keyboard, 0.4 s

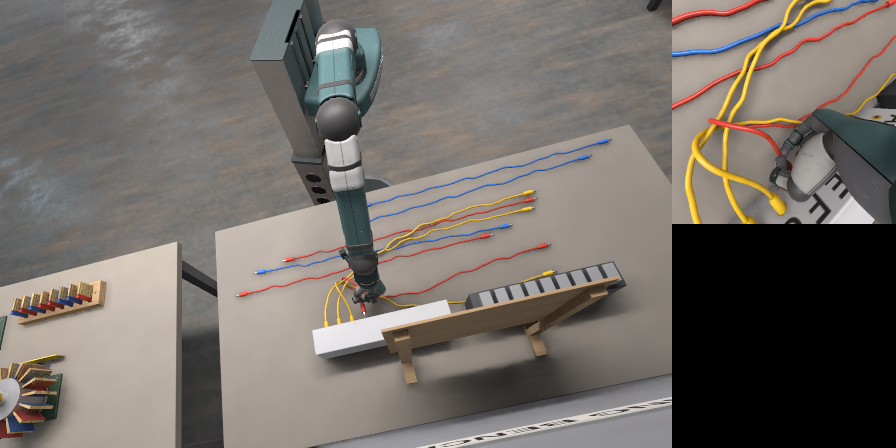R -135 1143 282, -54 72 -43, 73 65 19, 0, tips 18 36 107, 19 51 108, 7 45 62. Base. Camera 2004, -17 89 43, 98 18 0

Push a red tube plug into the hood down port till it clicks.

> d1 r1 s6 i4 e1
